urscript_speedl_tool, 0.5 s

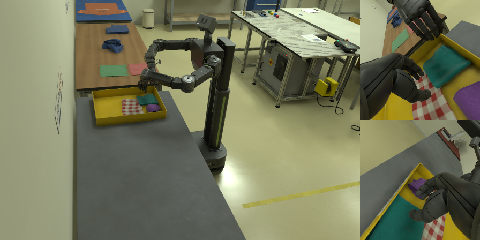R -133 1071 2082, -1 100 -1, 30 -1 -95, 31, tips 12 18 105, 18 61 105, 3 61 105, -11 62 102, -23 63 92. L -193 1071 1944, -1 100 1, 31 1 -95, 31, tips 12 -18 105, 18 -62 105, 4 -62 106, -11 -62 102, -23 -64 92. Base. Camera 1236, 4 56 83, 100 -6 0

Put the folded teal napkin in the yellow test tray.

speedl(in_tool([0.000, -0.002, -0.001, 0.00, 0.00, 0.00]), a=5) # right
rq_move(156) # right
set_thumb([0.000, 0.000, 0.000]) # right
set_index([0.000, 0.000, 0.000]) # right
set_middle([0.000, 0.000, 0.000]) # right
set_ring([0.000, 0.000, 0.000]) # right
set_little([0.000, 0.000, 0.000]) # right
speedl(in_tool([0.000, 0.000, -0.003, 0.00, 0.00, 0.00]), a=5) # left
rq_move(156) # left
set_thumb([0.000, 0.000, 0.000]) # left
set_index([0.000, 0.000, 0.000]) # left
set_middle([0.000, 0.000, 0.000]) # left
set_ring([0.000, 0.000, 0.000]) # left
set_little([0.000, 0.000, 0.000]) # left
set_base([0.000, 0.000, 0.000])
